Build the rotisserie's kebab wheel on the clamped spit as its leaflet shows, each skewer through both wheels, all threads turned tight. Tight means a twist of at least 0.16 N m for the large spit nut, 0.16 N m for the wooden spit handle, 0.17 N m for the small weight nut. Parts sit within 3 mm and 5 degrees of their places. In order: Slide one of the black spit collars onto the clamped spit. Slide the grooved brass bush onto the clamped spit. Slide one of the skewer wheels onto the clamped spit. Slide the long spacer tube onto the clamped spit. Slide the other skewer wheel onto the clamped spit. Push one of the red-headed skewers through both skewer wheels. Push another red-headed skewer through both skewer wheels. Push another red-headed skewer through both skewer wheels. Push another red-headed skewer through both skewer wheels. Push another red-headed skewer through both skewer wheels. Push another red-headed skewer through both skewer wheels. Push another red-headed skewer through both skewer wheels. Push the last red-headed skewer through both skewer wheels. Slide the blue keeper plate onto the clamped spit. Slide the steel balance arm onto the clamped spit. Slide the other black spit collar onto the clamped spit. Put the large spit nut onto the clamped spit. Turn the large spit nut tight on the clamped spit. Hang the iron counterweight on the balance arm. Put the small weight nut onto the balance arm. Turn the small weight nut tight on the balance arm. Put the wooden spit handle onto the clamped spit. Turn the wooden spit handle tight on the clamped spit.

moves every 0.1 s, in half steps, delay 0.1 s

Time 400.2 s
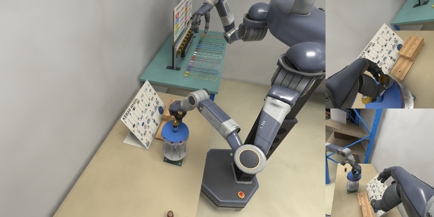C545 R551595496497591458417474451056t515511624i524582625m507582626r490540566l479539560e614621539 L514675409500600500571500429014t521468623i523435626m505443623r490458557l478458551e567634321

L503498502500500500500t491477491m501502499
Lt491477491
Lt498475490i497520493m501505498r500499500
Lt507480493i497520493m500505498
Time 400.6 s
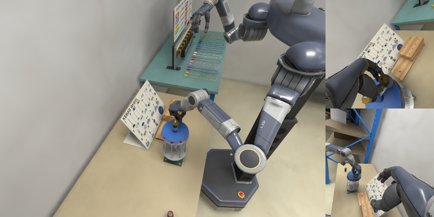C545 R551595496496591458417474451056t515511624i524582625m507582626r490540566l479539560e614621539 L514675409500600500571500430008t507463622i524436625m506444623r489457556l478458551e567634321

Lt512484494i497515495m499507496
Lt513485495i497514496m499508497
L508500499t513484494i497514495
Lt513484494
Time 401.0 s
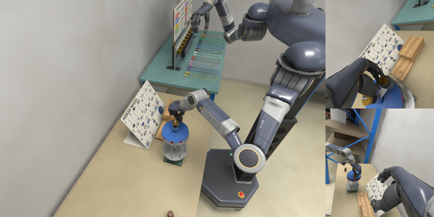C545 R551596497497591458417474451056t515511624i524582625m507582626r490540566l479539560e614621539 L514675410500600500571500429000t504457619i524440625m505446622r490457556l478458551e567634321

Lt512492498i498509497m500501499r500501502l500501501
Lt509508502i499499499m501491501r500501504l501501503
Lt507518504i500492500m501484503r500504507l501502507
Lt507520504i500491500m501485502r500502507l501502506
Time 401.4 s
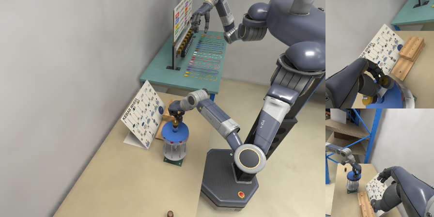C545 R551596497497591458417474451056t515511624i524582625m507582626r490540566l479539560e614621539 L514675409500600500571500429002t505458620i524438625m506444623r490458558l478459552e567634321

Lt510519503i500492500r500501505
Lt506507502i499496500m500498500r500499503l500500502
Lt503501501i499499500r500500502
L500500497500494500500t500497500i500501500
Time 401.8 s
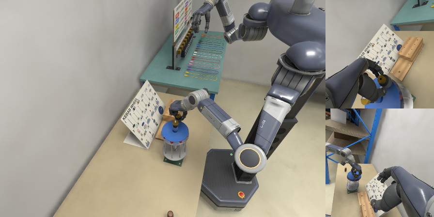C545 R551595497496591458417474451056t515511624i524582625m507582626r490540566l479539560e614621539 L515675410500600500571500429035t515479624i524429625m507429625r490460565l479461558e567634321

L502498501500462500500
L505498504500426500500
L505498504500408500500
L503498502499404502500e489546584
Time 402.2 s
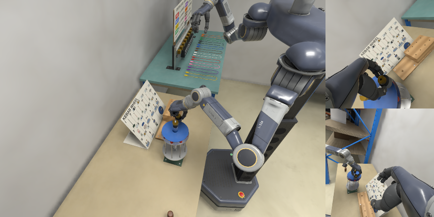C545 R551595496497591458417474451056t515511624i524582625m507582626r490540566l479539560e614621539 L515675410501600500587499452032t515477624i524430625m506430625r490460566l478460559e568641326

L502498501499404502500
L501498498499410502500e471520584
L502500497499442502500
hold
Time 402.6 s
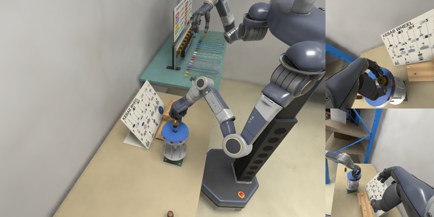C545 R551596497496591458417474451056t515511624i524582625m507582626r490540566l479539560e614621539 L515675411500600501597500525032t515477624i524430625m506430625r490460566l478460559e564649347

hold
hold
hold
hold
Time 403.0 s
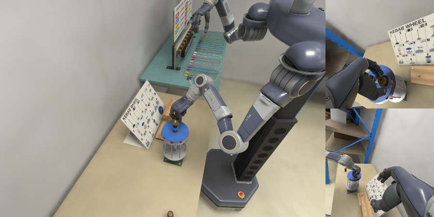C545 R551595496496591458417474451056t515511624i524582625m507582626r490540566l479539560e614621539 L515675411500600500596500528032t515477624i524430625m506430625r490460566l478460559e564649347

Lt500492500i500508500m500505500
Lt500490500i500510500
L501500498t500496500i500505500m500505500
Lt500501500m500505500
